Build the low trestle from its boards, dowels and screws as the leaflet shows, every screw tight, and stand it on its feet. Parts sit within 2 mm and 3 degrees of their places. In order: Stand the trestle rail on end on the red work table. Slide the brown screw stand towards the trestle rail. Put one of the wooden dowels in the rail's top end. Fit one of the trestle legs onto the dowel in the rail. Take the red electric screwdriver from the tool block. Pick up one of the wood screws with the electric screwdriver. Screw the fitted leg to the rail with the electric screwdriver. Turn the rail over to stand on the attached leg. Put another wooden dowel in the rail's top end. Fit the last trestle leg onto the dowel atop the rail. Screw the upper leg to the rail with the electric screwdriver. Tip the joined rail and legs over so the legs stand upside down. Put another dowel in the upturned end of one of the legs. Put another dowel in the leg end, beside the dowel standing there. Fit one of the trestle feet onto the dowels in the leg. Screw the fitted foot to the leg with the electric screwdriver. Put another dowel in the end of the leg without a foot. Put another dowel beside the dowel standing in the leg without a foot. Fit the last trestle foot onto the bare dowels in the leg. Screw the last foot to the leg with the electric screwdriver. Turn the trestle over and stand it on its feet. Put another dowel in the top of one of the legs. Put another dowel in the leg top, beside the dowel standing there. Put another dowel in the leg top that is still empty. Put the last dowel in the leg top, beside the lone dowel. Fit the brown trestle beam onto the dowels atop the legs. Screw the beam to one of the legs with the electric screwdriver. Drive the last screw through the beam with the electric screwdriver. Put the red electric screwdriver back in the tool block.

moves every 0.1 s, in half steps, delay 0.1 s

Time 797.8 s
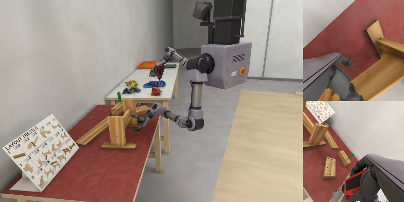C520 R506608741491599513401492492031t493519621i522561623m505570625r487577622l468565610e582584680 L450668605402503519497400501096t515512623i526394624m505394626r489460566l473463560e552644543

R525498510500508500500r503492499l504501500 L506500511506494494500t500489501i499510501m500506499
R550498522497514499500r503492499l504501500 L514500521511488490500t500488501i499511501m500509500
R576500534496520499500r503492499l504500500 L521502529515482484500t500489500i499510500m500510500
R592498543495524498500r503492499l504500500 L526502537519478481500t500489500i499510500m500511500
R599498545495526498500r503492499l504500500 L527502539520476478500t500489500i499511500m500511500
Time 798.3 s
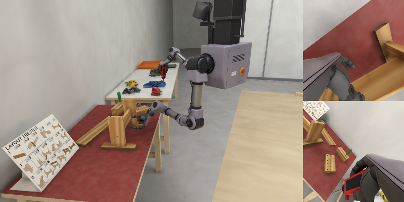C520 R518608746492599512400492504031t493519621i522561623m505570625r487577622l468565610e586591681 L453669608401511510488401492074t515497624i524410625m505405625r489460566l473463560e553645549

R601498544493526498500t518547484r503491499l504501500 L528502541519476476500t500489500i499511500m500510500
R601500544493528498500r503491499l504501500 L528500541519476476500t500489500i499511500m500510500
R602500546493528498500r503491498l504501499 L528500541520476478500t500490500i499510500m500511500
R604500548495528498500r503491498l504501499 L528500541522476477500t500491500i499510500m500511500
R602498546495526498500r503492498l504501500 L528500541519476476500t500491500i499511500m500511500
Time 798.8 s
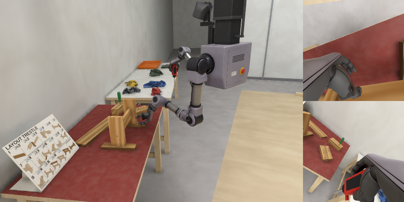C520 R544609758496600508404494528031t493519621i522561623m505570625r487576622l468565609e600601687 L460670618405530493473408471040t515480624i523427625m505422625r489460566l473463560e556646564

R602500546495528498500r503492499l504501500 L528498541521476475500t500491500i499506500m500511500
R602498546493528498500r503492499l504501500 L530498542521476475500t500492500i499505500m500510500
R601500544493526498500r503492499l504500500 L532498542521476475500t500497500i500504500m500504500
R597498544495526498500r503492499l504501500 L531498540519478476500i500502500
R589498540495524498500r503492499l504501500 L530496542521478475500t501487496i499508498m500506498r500500498l500499498
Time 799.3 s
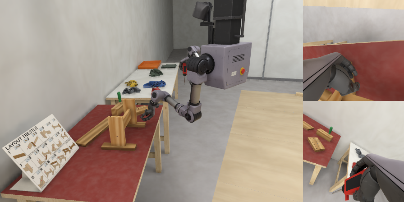C520 R571609769499600503414497551031t493519621i522561623m505570625r487577622l468565610e617605695 L469670628417552482463423448018t515470624i522437626m505436625r489460566l473463560e555645576

R568498531497518497500r503492499l504501500 L529498540520478478500t500498500i500501500m500502500r500501500l500499500
R548498521497512499500r503492499l504501500 L527498535519482481500t501492498i500505499m500504499r500500499l500500499
R527498511499508498500t517547484r503492499l504501500 L523498528515486484500t500505502i500497501m500499501r500500501l500500501
R512498504r503492499l504500500 L515498518510490488500
Rr503491498l504500500 L508498510505494492500
